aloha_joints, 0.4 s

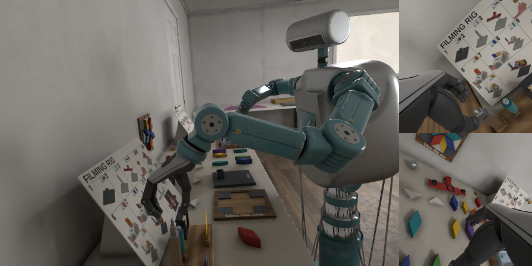R joints 101 84 -103 138 46 -84 93, 407 -378 153, 0 0 -100, 82 -57 0, 96, tips 15 -12 123, 21 106 124, 4 106 125. L joints 59 54 -21 67 57 -74 -5, 598 520 179, 0 0 -100, -100 -3 0, 40, tips 15 -20 124, 24 -74 125, 7 -75 125. Torso joints 290. Base. Camera 473 1047 454, 9 -98 -19, -99 -7 -8
[1.031, 0.938, -0.375, 1.176, 0.997, -1.294, -0.088, 0.41, 0.015, -0.020, 0.124, 0.024, -0.074, 0.125, 0.007, -0.075, 0.125, 1.757, 1.473, -1.790, 2.410, 0.797, -1.463, 1.631, 1.00, 0.015, -0.012, 0.123, 0.021, 0.106, 0.124, 0.004, 0.106, 0.125, 0.290, 0.000, 0.000, 0.000]

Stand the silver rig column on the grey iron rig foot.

[0.920, 0.919, -0.365, 1.160, 0.985, -1.175, -0.094, 0.42, 0.015, -0.019, 0.124, 0.024, -0.074, 0.125, 0.007, -0.075, 0.125, 1.757, 1.472, -1.790, 2.410, 0.798, -1.464, 1.631, 1.00, 0.015, -0.012, 0.123, 0.021, 0.106, 0.124, 0.004, 0.106, 0.125, 0.290, 0.000, 0.000, 0.000]
